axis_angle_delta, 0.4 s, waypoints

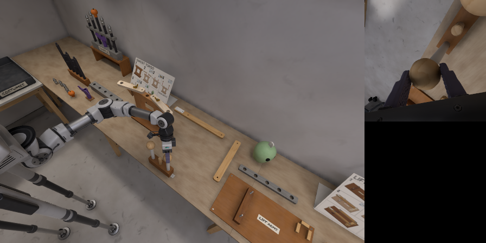R 625 -427 230, -30 -28 -91, 68 61 -41, 49. Base. Camera 338 -689 1050, 51 33 -79, 59 -81 5

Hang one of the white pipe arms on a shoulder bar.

position: 0.4 0.3 7.3; rotation: -0.02 0.00 1.00 2.0; gripper: 3.9
